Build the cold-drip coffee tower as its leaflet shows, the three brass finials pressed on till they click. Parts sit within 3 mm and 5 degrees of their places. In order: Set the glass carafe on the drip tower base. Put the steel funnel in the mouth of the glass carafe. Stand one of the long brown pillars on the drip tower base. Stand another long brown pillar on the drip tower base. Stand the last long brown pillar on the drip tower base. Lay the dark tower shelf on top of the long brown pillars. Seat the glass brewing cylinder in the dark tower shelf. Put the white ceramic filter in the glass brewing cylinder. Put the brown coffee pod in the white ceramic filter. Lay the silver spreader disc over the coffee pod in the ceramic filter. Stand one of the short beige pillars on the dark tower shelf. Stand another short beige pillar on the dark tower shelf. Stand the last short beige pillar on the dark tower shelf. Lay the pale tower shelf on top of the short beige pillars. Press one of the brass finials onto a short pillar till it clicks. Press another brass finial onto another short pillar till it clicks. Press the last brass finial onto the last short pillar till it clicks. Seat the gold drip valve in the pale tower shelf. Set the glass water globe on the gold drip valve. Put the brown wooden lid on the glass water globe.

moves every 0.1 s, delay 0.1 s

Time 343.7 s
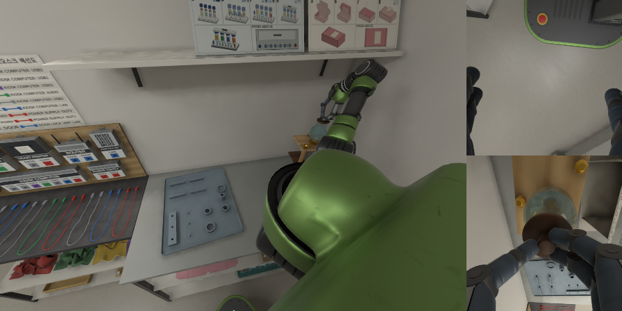C541 R619590427486599507521510403010t500486645i512513646m488513646e587585349 L457719194491599509572513431126t500575645i512426647m488426647e507630146 E453541

R498503499499500499500
R498504499
R499503499
R499503499
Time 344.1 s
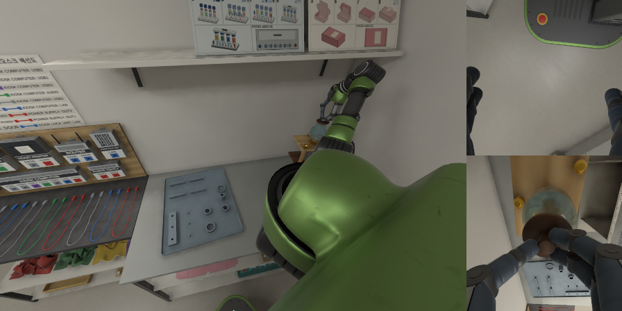C541 R619592427487599505521508403010t500486645i512513646m488513646e587586349 L457719194491599509572513431126t500575645i512426647m488426647e507630146 E453541

R499503499
R499503499
R499503499
R499503499
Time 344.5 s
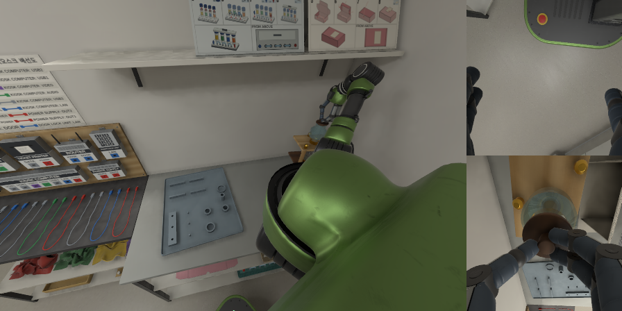C541 R619593427487599506521508403010t500486645i512513646m488513646e587588349 L457719194491599509572513431126t500575645i512426647m488426647e507630146 E453541

hold
R499501499
hold
hold
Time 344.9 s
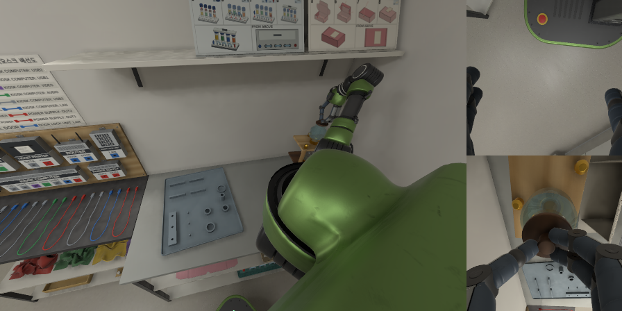C541 R619594427487599506521508403010t500486645i512513646m488513646e587588349 L457719194491599509572513431126t500575645i512426647m488426647e507630146 E453541

hold
Rt500506498i500495498m500495498
R499498499t500502499i500498499m500498499
Rt500499500i500501500m500501500
R499497499t500498500i500502500m500502500
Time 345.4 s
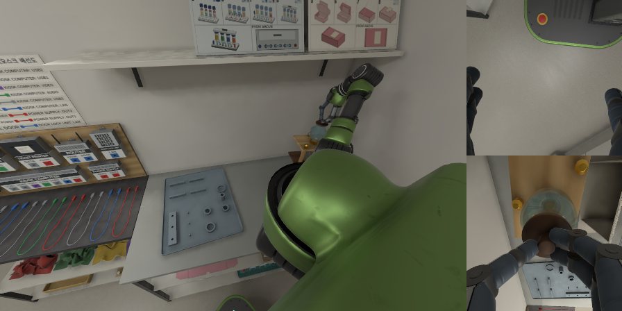C541 R619594427487599506521508403012t500485645i512514646m488513646e587588349 L457719195491599509572513431126t500575645i512426647m488426647e507630146 E453541

R499490499t500497500i500503500m500503500
R500480499t500496500i500504500m500504500
R504470496t500491500i500509500m500509500
R509467491i500507500
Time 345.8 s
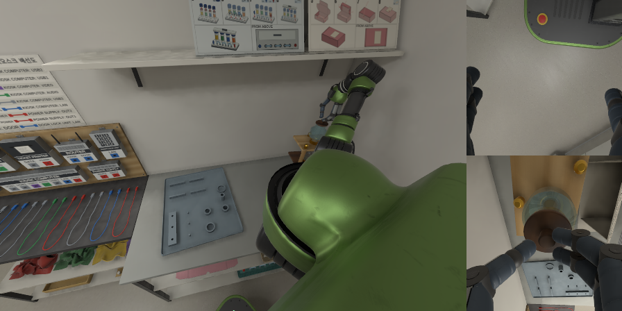C541 R619588427487599506521508403021t500481645i512519646m488518646e587584349 L457719194491599509572513431126t500575645i512426647m488426647e507630146 E453541

R517476484
R524487478
R532499472
R537506468
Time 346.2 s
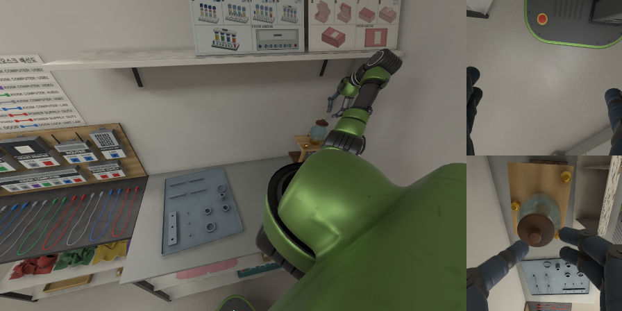C541 R627583420487599506521508403032t500475645i512524646m488524646e593579346 L457719195491599509572513431126t500575645i512426647m488426647e507630146 E453541

R541511464
R543513463
R542513463
R539511466
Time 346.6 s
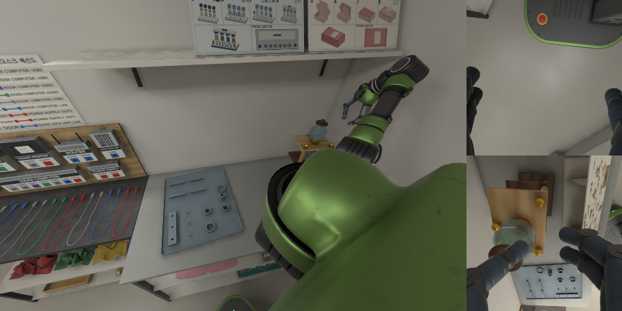C541 R642587408487599506521508403032t500475645i512524646m488524646e600581339 L457719194491599509572513431126t500575645i512426647m488426647e507630146 E453541

R531508473
R522506481
R511503489
hold
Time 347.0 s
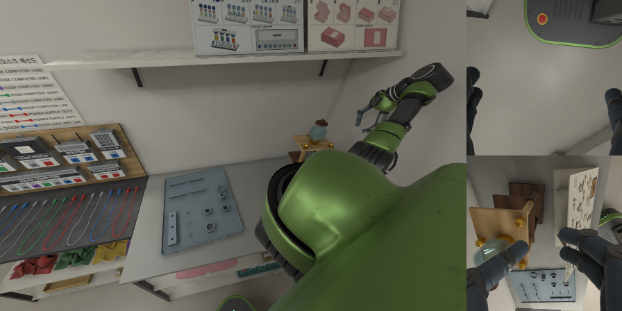C541 R651590400487599506521508403032t500475645i512524646m488524646e604581334 L457719195491599509572513431126t500575645i512426647m488426647e506630146 E453541

hold
hold
hold
hold
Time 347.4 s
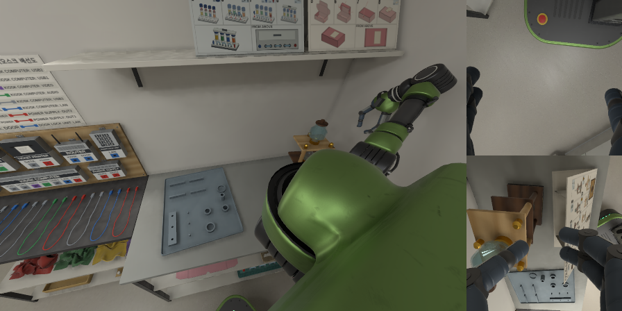C541 R651590400487599506521508403032t500475645i512524646m488524646e605581333 L457719195491599509572513431126t500575645i512426647m488426647e507630146 E453541

hold
hold
hold
hold
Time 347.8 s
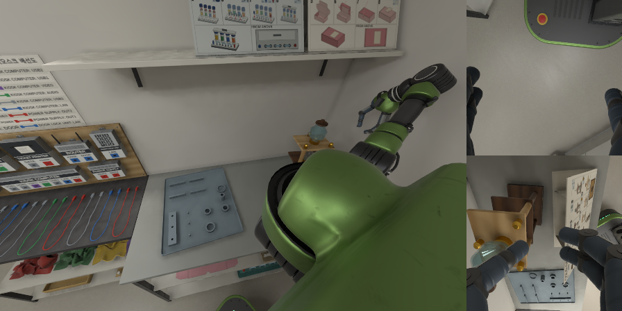C541 R651590400487599506521508403032t500475645i512524646m488524646e605581333 L457719195491599509572513431126t500575645i512426647m488426647e507630146 E453541

done
